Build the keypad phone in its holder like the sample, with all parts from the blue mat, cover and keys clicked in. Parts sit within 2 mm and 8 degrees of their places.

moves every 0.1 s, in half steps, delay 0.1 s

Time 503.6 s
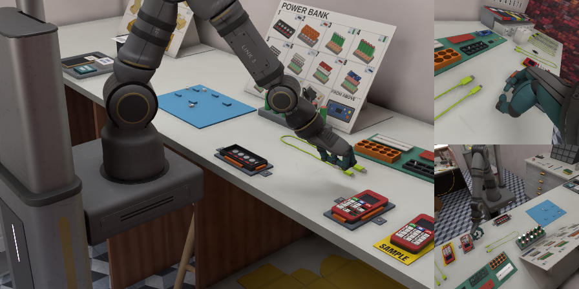C526 R564647527521591535577507437004t515526591i516548593m505536558e478547532

R510504368497540504500
R506508381497534504500
R505510397499530504500
R503518421500522502500
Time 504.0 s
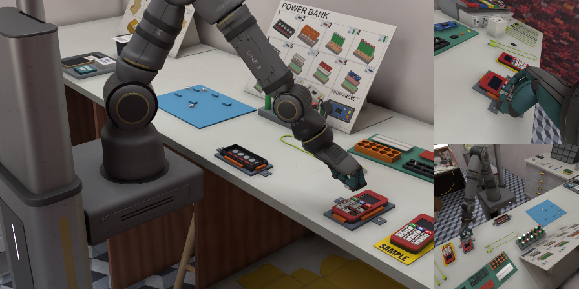C526 R565648507525592530562508422004t515526591i516548593m505536558e482549531

R503522446500514502500
R501522470
R500520486498504500500
hold
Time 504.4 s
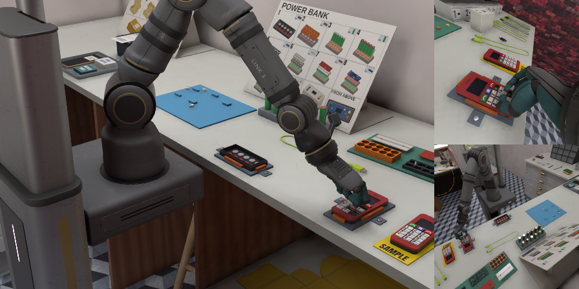C526 R565651499526592528556509418004t515526591i516548593m505536558e486551529

hold
hold
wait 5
R498500500
R496500499
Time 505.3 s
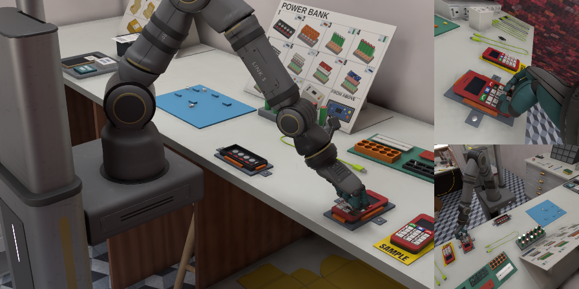C526 R565652498527592527555508417004t515526591i516548593m505536558e487551528

R496502499
R498504500
R500506500
R500506500
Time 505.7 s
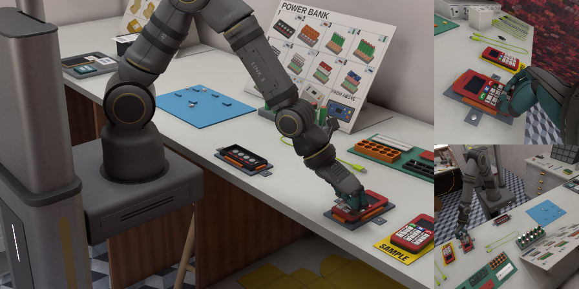C526 R565653498527592527555508417004t515526591i516548593m505536558e487551528

R500506500
hold
hold
R502502500
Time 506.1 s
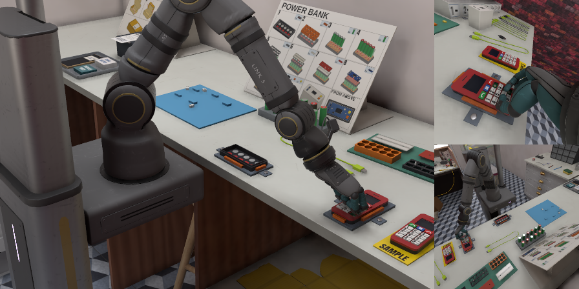C526 R565654498527592527555508417004t515526591i516548593m505536558e487551528

R502504500505500497500
R502504498510500490500
R501504496514500478500
R499502496514500466500
